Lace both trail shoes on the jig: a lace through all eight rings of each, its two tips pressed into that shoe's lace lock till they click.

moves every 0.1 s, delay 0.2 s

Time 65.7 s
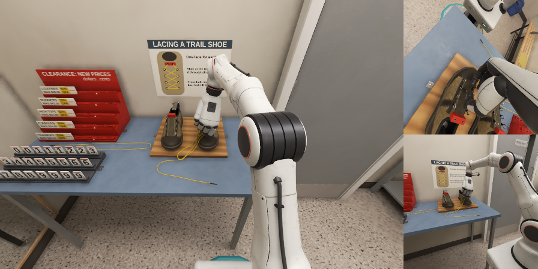C540 R509622415488586550488548413004t524548655i525585656m509561605r486557594l470555585e532554311

R500510504493490488500
R500510503495494492500
R501509503497497496500
R501507502
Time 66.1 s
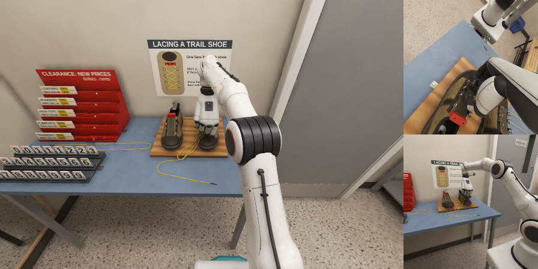C540 R510626416496592539507540408004t524548655i525585656m509561605r486557594l470555585e528563320

R501503501
hold
hold
hold
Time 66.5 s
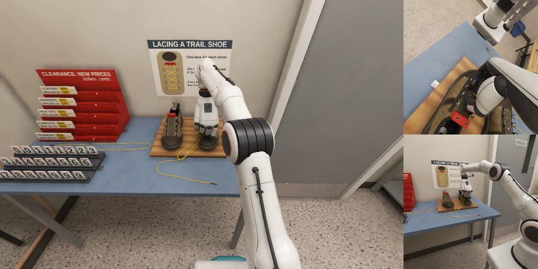C540 R510629417496592538508539408004t524548655i525585656m509561605r486557594l470555585e527565322

hold
Rt500504500i500496500
Rt500505500i501495500
Rt500505500i501495500
Rt500504500i501495500
Rt500503500i500495500
Rt500503500i500495500
